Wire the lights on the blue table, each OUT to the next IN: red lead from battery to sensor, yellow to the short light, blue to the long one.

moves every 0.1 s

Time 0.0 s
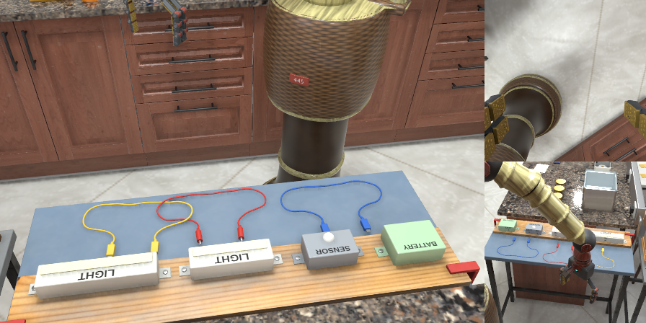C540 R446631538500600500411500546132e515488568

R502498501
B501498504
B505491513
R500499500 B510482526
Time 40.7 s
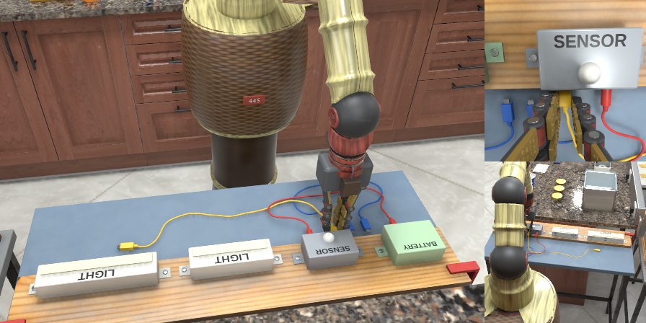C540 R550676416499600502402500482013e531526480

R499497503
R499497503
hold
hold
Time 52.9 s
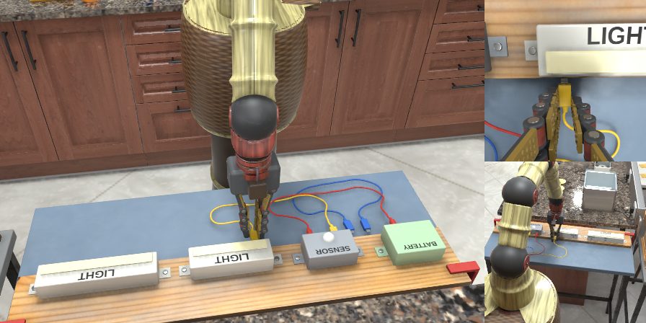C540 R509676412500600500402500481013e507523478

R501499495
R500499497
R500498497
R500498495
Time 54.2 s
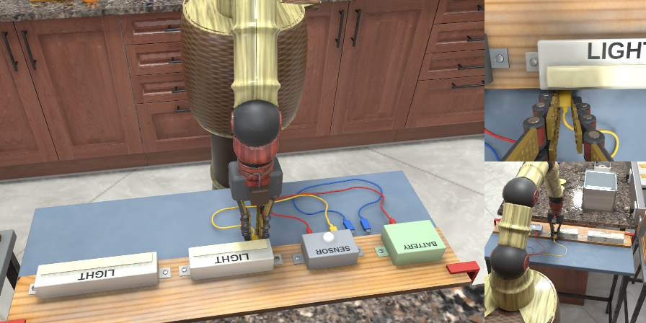C540 R509676410500600500402500481013e507526477

hold
R499497501500500500510
R499497499500500500514
hold
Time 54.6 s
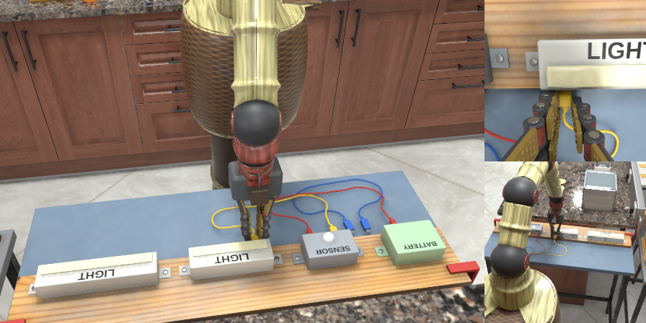C540 R509676410500600501402500481013e507525477

R500498499499500500500
hold
hold
R499498502
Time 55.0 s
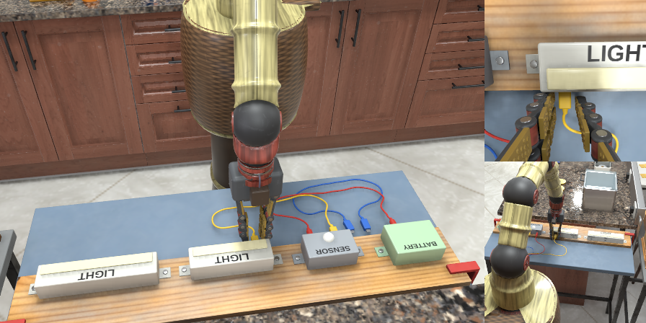C540 R509676409500600500402500481028e507525477

R499496502
R500489504
R504481507
R519478511500499500500
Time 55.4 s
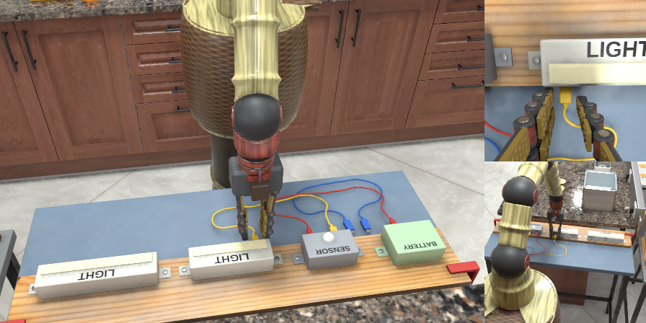C540 R509674410500600500402500481028e508522479

R535481515500498500500
R547488516500497500500
R551492515500497500500
R551498516501497500500
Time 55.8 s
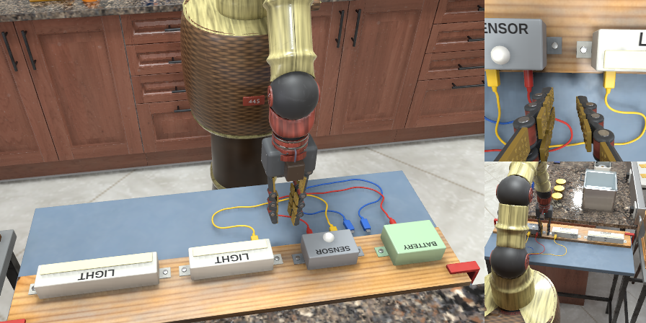C540 R527667416499600499402499478028e517517484

R550500516500497500500
R548505518500497499500
R546507517500497499500
R541507516501497499500
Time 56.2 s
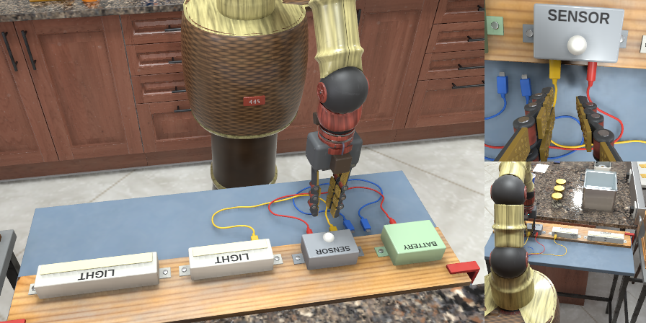C540 R548669423499600500403499474028e529517487

R535506513
R525504510500498499500
R516502507
R507500504
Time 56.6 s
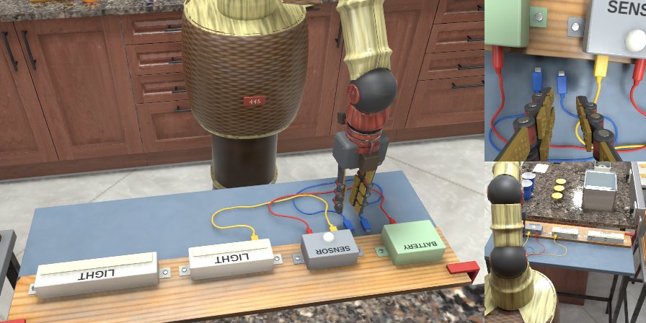C540 R560672427499600500404499471028e536519488

hold
hold
hold
R499498501500500500495
